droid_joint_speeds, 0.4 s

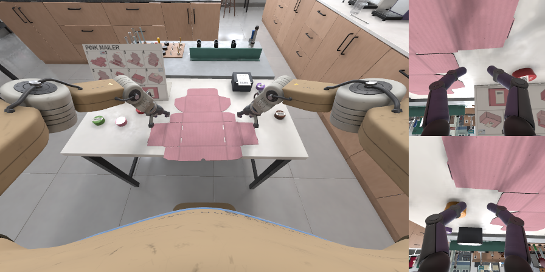R joints 81 16 -110 55 -43 -14 39, 601 -229 34, 47 1 -88, -2 100 0, 40, tips 0 -28 146, 0 28 147. L joints 80 17 -110 55 -44 -14 39, 602 242 34, 47 1 -88, -2 100 0, 40, tips 0 28 146, 0 -28 146. Torso joints 518. Base. Head 0 56. Camera 93 0 595, 56 0 -83, 0 -100 0

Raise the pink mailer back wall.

[-0.10, -0.03, -0.02, -0.09, 0.09, 0.00, -0.04, 0.69, 0.000, 0.000, 0.000, 0.000, 0.000, 0.000, -0.10, -0.03, -0.02, -0.09, 0.09, 0.00, -0.04, 0.68, 0.000, 0.000, 0.000, 0.000, 0.000, 0.000, 0.000, 0.000, 0.000, 0.000, 0.00, 0.00]
